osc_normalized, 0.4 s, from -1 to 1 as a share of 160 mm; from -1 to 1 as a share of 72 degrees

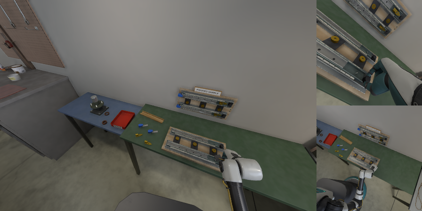R 412 -307 41, 1 -1 -100, 98 -18 2, 5, tips 16 32 124, 16 60 125, 7 45 63, -10 43 56, -22 42 50. Base. Camera 71 15 698, 75 16 -64, 20 -98 0

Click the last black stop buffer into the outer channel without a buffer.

[0.003, 0.002, -0.076, 0.000, 0.000, 0.000, 1.00, -0.009, 0.004, 0.000, 0.000, 0.000, 0.000, 0.000, 0.000, 0.000, 0.000, 0.000, 0.000, 0.000, 0.000, 0.000, 0.000, 0.000, 0.000]
